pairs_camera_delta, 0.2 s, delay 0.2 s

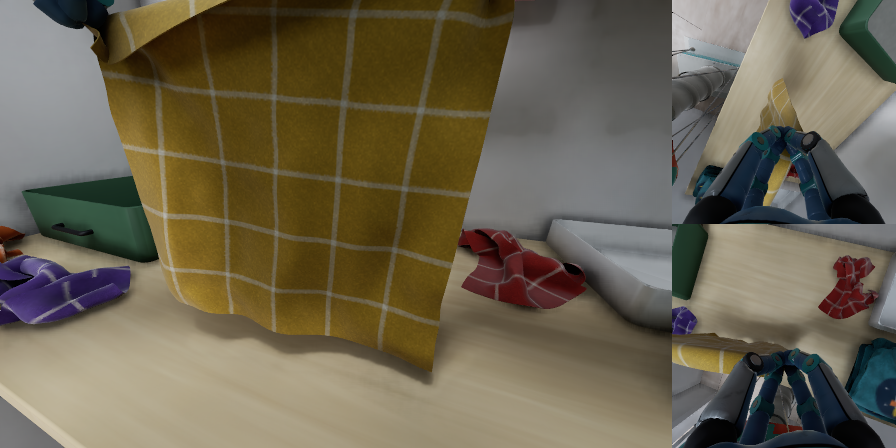R 102 -176 145, -8 71 70, 64 58 -51, 0, tips 0 -5 122, 6 0 124, 0 7 126, -6 0 127. L -194 -160 173, 6 86 50, -83 -24 50, 0, tips 0 5 125, 5 0 124, 0 -4 121, -9 0 124. Base. Head 4 20. Camera 1036, 0 -94 -34

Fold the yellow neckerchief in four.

R: position x=-1 y=+1 z=-1 rotation rx=-0.1 ry=+0.0 rz=-0.1 thumb thumb_x=+0 thumb_y=+12 thumb_z=-7 index index_x=-21 index_y=+0 index_z=-15 middle middle_x=+0 middle_y=-27 middle_z=-18 ring ring_x=+29 ring_y=+0 ring_z=-19 | L: position x=-1 y=+0 z=+0 rotation rx=-0.3 ry=-0.3 rz=-0.1 thumb thumb_x=+0 thumb_y=-32 thumb_z=-26 index index_x=-38 index_y=+0 index_z=-39 middle middle_x=+0 middle_y=+32 middle_z=-30 ring ring_x=+38 ring_y=+0 ring_z=-37
